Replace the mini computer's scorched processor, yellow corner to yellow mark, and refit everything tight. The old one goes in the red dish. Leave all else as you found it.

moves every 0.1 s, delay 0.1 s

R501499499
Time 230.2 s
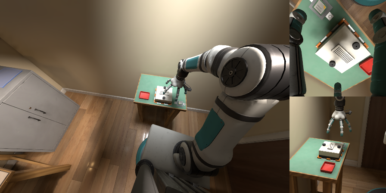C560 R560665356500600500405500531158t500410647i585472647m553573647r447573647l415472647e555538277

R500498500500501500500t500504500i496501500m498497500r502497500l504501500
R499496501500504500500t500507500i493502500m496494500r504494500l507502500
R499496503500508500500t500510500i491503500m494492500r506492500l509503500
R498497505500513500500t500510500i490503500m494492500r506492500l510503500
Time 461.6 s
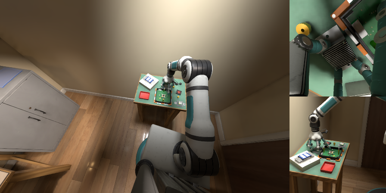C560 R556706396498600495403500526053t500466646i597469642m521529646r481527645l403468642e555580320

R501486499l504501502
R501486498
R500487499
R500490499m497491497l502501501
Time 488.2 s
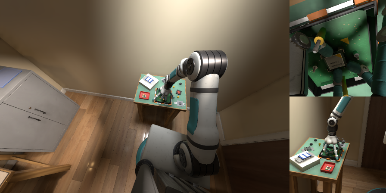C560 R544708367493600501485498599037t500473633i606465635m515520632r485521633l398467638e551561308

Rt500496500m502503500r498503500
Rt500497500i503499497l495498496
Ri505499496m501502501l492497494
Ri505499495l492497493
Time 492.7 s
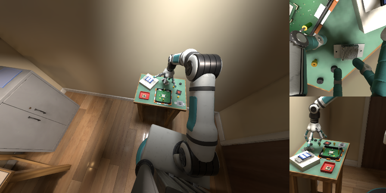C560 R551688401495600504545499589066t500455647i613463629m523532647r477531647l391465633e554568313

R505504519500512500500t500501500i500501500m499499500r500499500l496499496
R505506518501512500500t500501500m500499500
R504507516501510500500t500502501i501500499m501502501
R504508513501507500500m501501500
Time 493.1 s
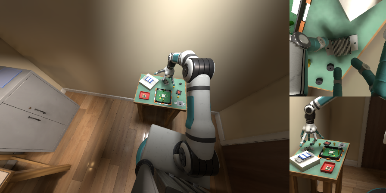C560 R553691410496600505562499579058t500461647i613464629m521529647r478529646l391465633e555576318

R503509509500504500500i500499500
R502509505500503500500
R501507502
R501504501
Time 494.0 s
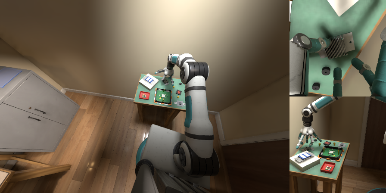C560 R554696414496600505566499575058t500463647i613463629m522530647r478529647l391465633e555584322

R500512499
R499518498
R499519498
R500516499501499500500
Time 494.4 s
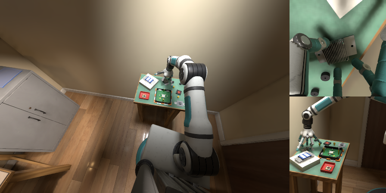C560 R554702414496600505566499575058t500463647i613463629m522530647r478529647l391465633e555587323

R501511499
R501505499
hold
hold
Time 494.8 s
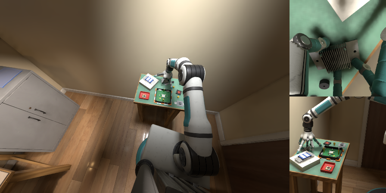C560 R554707414496600506566498575058t500463647i613463629m522530647r478529647l391465633e555590324

Rt500503500m499498500r501499500
Rt500506500m497496500r503496500
Rm497496500
Rt500506500m497496500r503496500
Rt500502499m499499499r501499499
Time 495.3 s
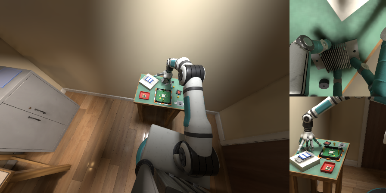C560 R554707415496600506566498575051t500467647i613463629m519526647r480527647l391465633e555590324

Rt500506497i498501502m498497498r503496498l498499498
Ri495502505m497497498r504495498l502500501
Rt500507498i493503506m497496499l504501503
Rt500506498i493502506r504494498l504501503
Ri494502505l502501502
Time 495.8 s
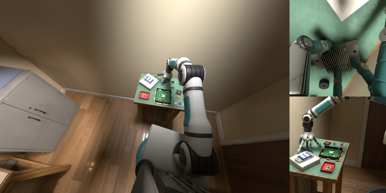C560 R554707415496600506566498575049t500469647i607465634m519526646r480527647l396466637e555590324

Ri494502505
Ri497501502l499500499
R500495499
R500489498
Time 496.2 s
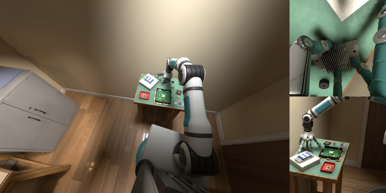C560 R554707415496600506566498575049t500469647i601467639m519525647r480527647l398467639e555590324

R500481494500498500500m497497498l503501502
R499475487500495500500
R496473477500488500500l504501503
R494473467500481500500
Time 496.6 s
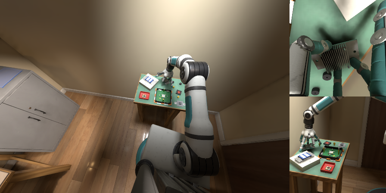C560 R553699411496600506562498579049t500469647i598468641m519525646r480527647l400468640e555584321

R492476459499477500500
R492479456499476500500i504499497m497498499l499499499
R491482455499476500500
R491483455500476500500
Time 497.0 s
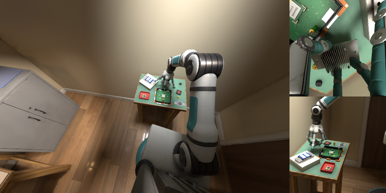C560 R550690394495600504532498595049t500469647i598468641m519526646r480527647l402468641e554567312

R491485454500476500500l500501500
R492489454499476500500
R492499458499478500500
R493509464499481501500m497498499l502500501
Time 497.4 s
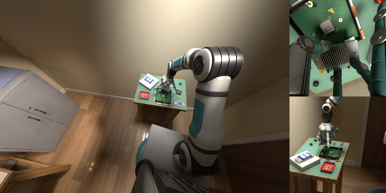C560 R546685376494600502497498600049t500469647i598468641m518526646r480527647l401468641e552553301

R495520475500487501500
R498527486500493500500
R500527494l502500501
R500520498500499500500
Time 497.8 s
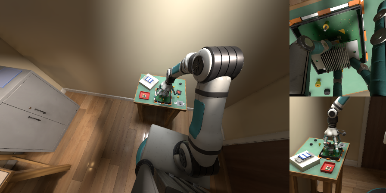C560 R544694367493600501480498598049t500469647i598468641m518526646r480527647l403468641e551553300

R500509499
hold
hold
R501499498
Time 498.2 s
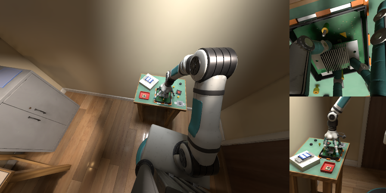C560 R544698366493600501480498598049t500469647i598468641m518526646r480527647l404468642e551555303

R501501498500500499500t500505498r505494497l501501501
R501503499501499499500
R500504499501499499500
R501504499l500500499
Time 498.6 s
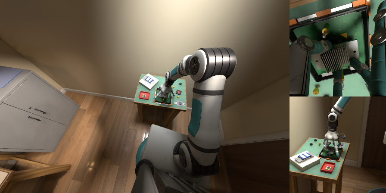C560 R544699366494600501479497598049t500468647i598468641m518526646r480527647l405469643e551556303

R501503499
R501503499
R500503499l501500501
R500503499
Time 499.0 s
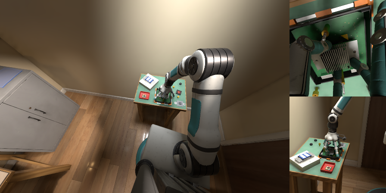C560 R544701366494600501479497598049t500468647i598468641m518526646r480527647l405469642e551557304

R500502499
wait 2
Rt500504499i503499498m498499500r504496499
Rt500501500i501500499m499500500r501499500
Rt500499500i501500500m500501500r500501500
hold
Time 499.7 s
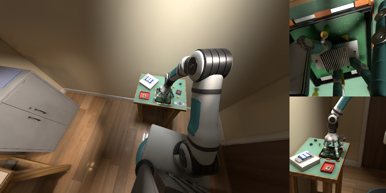C560 R544702366494600502479497598049t500468647i599468641m518526646r479527647l406469643e551558305

Rt500499500i501500499m501501500r500501500
Rt500499500m501501500r499502500
Rt500496500i499500500m502503500r498504500l498500499
Ri498500501
R501499499t500498500r498504500
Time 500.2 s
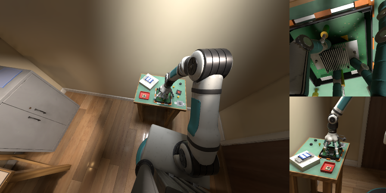C560 R544702366494600502479497598053t500466647i598469641m519527646r478527647l406469643e551558305

Rr498505500
R501498499
R500493499
R500486499r500503500
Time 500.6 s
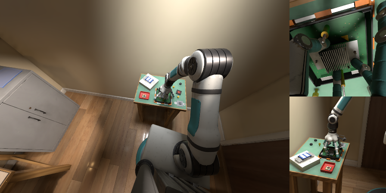C560 R544702366494600502479497598058t500463647i596469642m521529646r476530646l405469643e551558305

R501476499r501502500
R501469499i503499499r502500500l497498498
R501471499i509497494m501500500r502497500l490496493
R500479498i512496491l489496492
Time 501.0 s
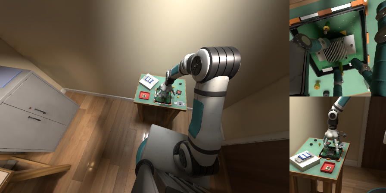C560 R544695366494600502479497598060t500463647i596469642m521529646r476533647l405469642e551553299

R500489498i509497493l489497492
Ri507498494l491497492
R501499499i506498495
Rl496499496
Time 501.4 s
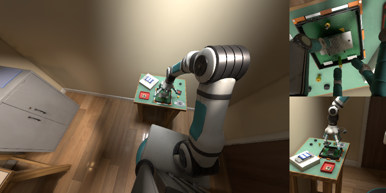C560 R544688366495600502479497598058t500463647i608465634m522529646r478530646l392465633e551550296

Rt500499500m500501500
Rt500492502i497501502m505507502r496506502l502501502
Rt500476505i489504509m515520505r486520505l511503509
Rt500460503i480506513m524534503r476534503l520506514
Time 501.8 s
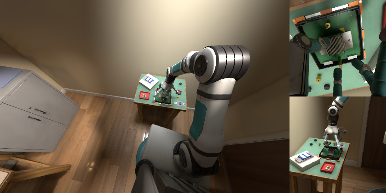C560 R544688366494600502479497598061t500462647i611464631m522531647r477531647l388464630e551550296

Rt500459498i480507511m526536498r474536498l523507514
Rt500470495i486504506r481526495
Rt500484496i493502502
Rt500493498m504505498
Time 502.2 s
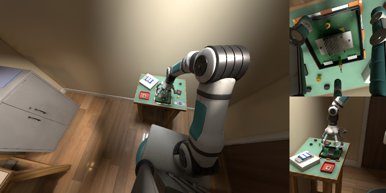C560 R544688366494600502479497598152t500417649i587472647m549568649r451568649l411471645e551550296

Rl502501501
hold
Rt500503500i498501500m499499500r501499500l503501501
R501498499t500507500i495502500m497496500r503496500l505502500
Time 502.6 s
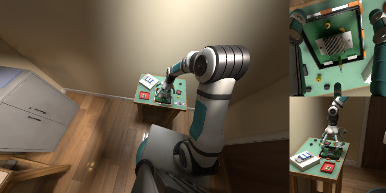C560 R544688366494600502479497598158t500410647i586472647m553573647r447573647l414472647e551550296

R502496500500499500500t500510500i492503500m495493500r505493500l508503500
R504495502500498500500t500510500i491503500m494492500r506492500l510503500
R505496503500497500500t500509500i490503500m494492500r506491500l510503500
R506497504501496500500t500506500i490503500m494492500r506491500l510503500
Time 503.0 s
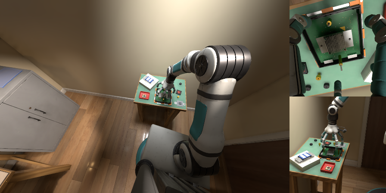C560 R545687367495600501477498597143t500421647i576475647m547564647r453565647l424475647e551550296

R507497505501494500500t500505499i490503499m494492499r506491499l510503499
R508498506500491499500t500505500i490503500m494492500r506491500l510503500
R508499506500489499500t500506500i490503500m494492500r506491500l511503500
R508499506501487499500t500507500i489503500m494492500r507491500l511504500
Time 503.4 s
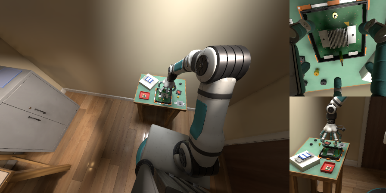C560 R548686369495600501469497595124t500428647i565479647m541556647r460555647l435479646e552551297

R509499506501486500500t500508500i489504500m494491500r507491500l511504500
R510500506501484500500t500508500i489504500m494491500r507491500l511504500
R510500507501483499500t500508500i489504500m493491500r507491500l511504500
R510500507501483499500t500509500i489504500m493491500r507490500l511504500
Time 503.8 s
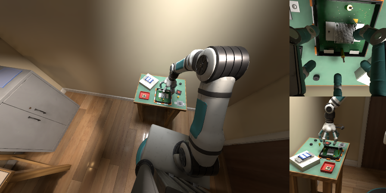C560 R552687373495600501447496584099t500438647i551483647m533545647r468544647l449484647e554552299

R510500507501483499500t500509500i489504500m493490500r507490500l511504500
R511500508501483499500t500509500i489504500m493490500r507490500l512504500
R511501508500483499500t500510500i488504500m493490500r507490500l512503500
R510501508500483499500t500511500i488503500m493490500r507490500l512503500
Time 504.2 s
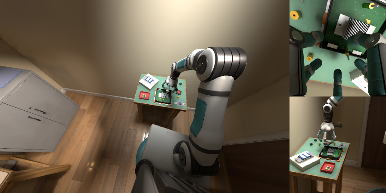C560 R555687376496600501429497571076t500448647i540487647m526535647r475534647l460487647e555554301

R510500507501483499500t500511500i488503500m493490500r507490500l512503500
R510500507501483499500t500511500i488503500m493490500r507490500l511504500
R511500507500484500500t500511500i494502500m496495500r504495500l505502500
R511500508500484500500t500511499i495502499m496495499r503496499l505502499
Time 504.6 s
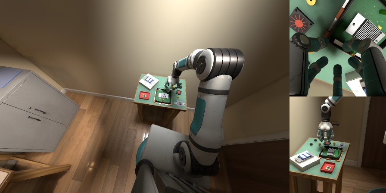C560 R560688380498600500412498548046t500463647i525491647m517523647r484521647l475492647e557556304

R510500508501483499500t500511499
R510501508501483499500t500502499i495502498m497496498r503496498l505502498
R510500507500483499500t500506497i487505494m491488494r508489494l513504494
R511500508500483499500t500501500i500500501m499499500r500500501l500500501
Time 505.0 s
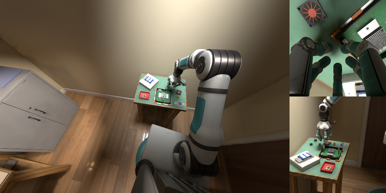C560 R564688384498600500404498527033t500473646i522493646m514519646r486519646l478493646e559559306

R510501507501483500500t500502502i503499502l497499502
R510502507501483500500t500500502r496505503
R510501507500483499500t500503501i503499501
R509502507500484499500
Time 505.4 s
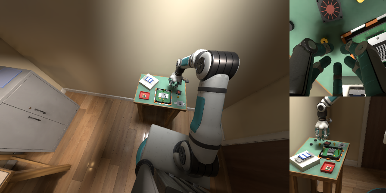C560 R568689388499600500400499499030t500475647i521493647m513517646r487518647l479493647e561562308

R509502506500486499500
R509502505500487500500
R508503505500489500500
R506504504501491500500
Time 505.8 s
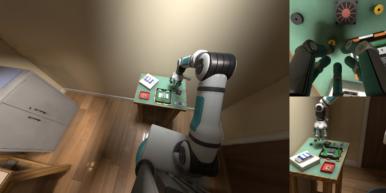C560 R572690390500600499402500480029t500477647i522493647m513518646r486518647l479493647e562565310

R505504504501493500500
R505504503500496500500
R504505502500498500500
R502504501
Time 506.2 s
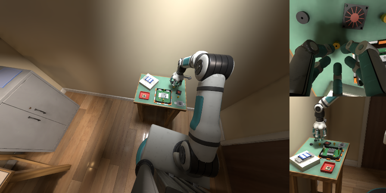C560 R574693393500600499405500470029t500477647i522493647m513518646r486518647l479493647e563568312

R501502499
hold
hold
R501499499500499500500
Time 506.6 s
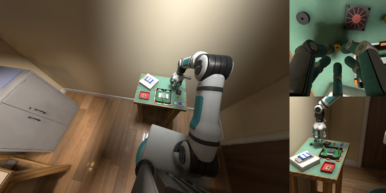C560 R574694393500600500405500469029t500477647i522493647m513518646r486518647l479493647e563569313

hold
hold
R501506499
R501513499
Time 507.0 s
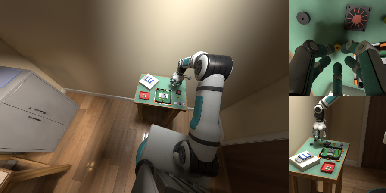C560 R574694393500600500405500469029t500477647i522493647m513518646r486518647l479493647e564569313

R501518499500501500500
R501519500
R500517499
R500511499t500502500i498501500m499499500r501499500l502501500
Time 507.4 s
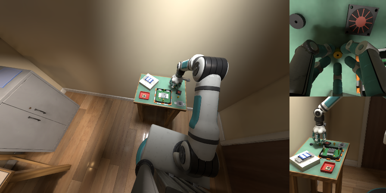C560 R575702393500600500405500469029t500477647i522493647m513518646r486518647l479493647e564573315

R500505499t500505500i495502500m498497500r503496500l505502500
Rt500505500
Rt500505500i495501500m497496500r503496500l505502500
Rt500505500i494501500m497496500r504496500l505502500
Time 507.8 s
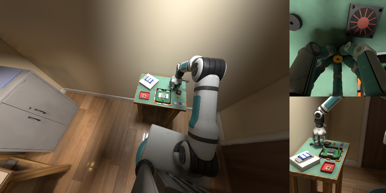C560 R574705393500600500405500469022t500482647i518495647m511516646r489515647l483495647e564575317

Rt500505500i495501500m497496500r503496500l505502500
Rt500505500i494502500m497496500r504496500l506502500
Rt500502499i496502498m498497499r502497498l504501498
Rt500505496i492503494m495494495r505493494l508502494
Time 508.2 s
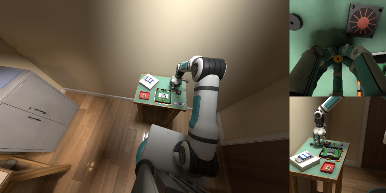C560 R574705393500600500405500469015t500486648i514495648m510513648r491513648l486496648e564575317

R501499499t500508494i487504491m493490492r508489491l513503491
R501495499t500509495m493490492
R500490498
R497483497500498500500t500508496m493491494r508491494l512504493
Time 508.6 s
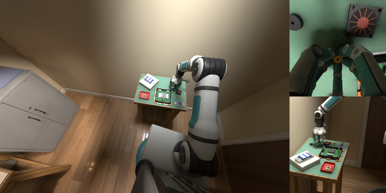C560 R574704393500600500405500469013t500486646i513496646m509512646r491512646l487496646e564575316

R492478494500494500500m493492494
R482475487500484500500
R472475481500475500500
R464478476500469500500
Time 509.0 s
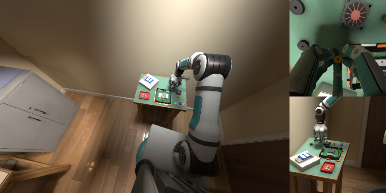C560 R569695390500600500411500454013t500486646i513495646m509512646r491512646l486496646e562568312

R461482474500467500500
R460484473500466500500
R460487473499466500500
R459493473499466500500
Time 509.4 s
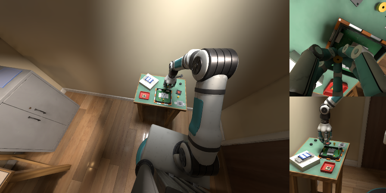C560 R554688380501600500438501422013t500486646i513495646m509512646r491512646l486496646e554557304

R460500474500468501500
R469511478500473501500
R479521485500480501500
R490523492499489500500
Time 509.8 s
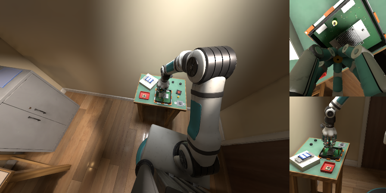C560 R537690370501600500483500401013t500486646i513495646m509512646r491512646l486496646e547553299

R497517497m492492494l512502493
R500508499
R501502498501500501500
hold
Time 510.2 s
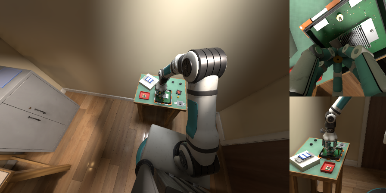C560 R535696368501600500489500401013t500486646i513496646m509512646r491512646l487496646e545556302

hold
hold
R501500500
R501502500
R501503500
